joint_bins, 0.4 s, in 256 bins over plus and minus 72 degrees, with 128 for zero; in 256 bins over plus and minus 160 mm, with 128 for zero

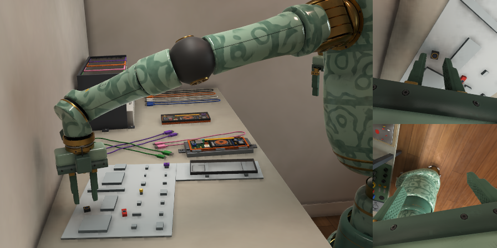R joints 102 61 -109 128 -126 91 -139, 379 -254 890, -1 0 -100, 0 -100 0, 110. L joints 73 76 -92 50 125 -77 -27, 393 685 803, 0 0 -100, -35 -94 0, 31. Torso joints 294. Base. Camera -504 1121 1285, 73 -61 -31, -65 -76 -3

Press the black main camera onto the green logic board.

128 128 128 128 128 128 128 255 127 127 128 127 128 129 128 71 128 128 128 128
